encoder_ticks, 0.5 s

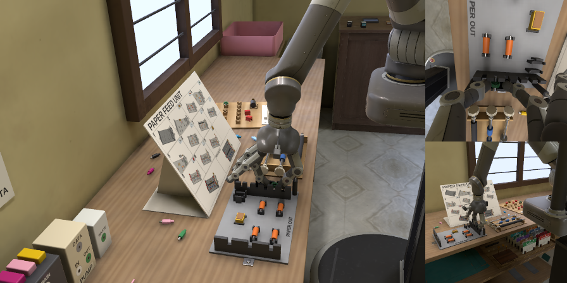R joints -68 36 -23 122 22 28 7, 375 332 51, 6 2 -100, 99 15 6, 22, tips 0 -22 175, 30 120 161, 0 23 177, -30 115 164. Torso joints 782. Base. Camera 146 1275 686, 35 -81 -46, -93 -37 -6
1273,2455,1783,3440,2302,2365,2122,22,0,-22,175,30,120,161,0,23,177,-30,115,164,782,0,0,2048

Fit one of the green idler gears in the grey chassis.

1250,2375,1737,3500,2251,2380,2125,35,0,-29,176,30,124,157,0,26,179,-30,122,160,782,0,0,2048
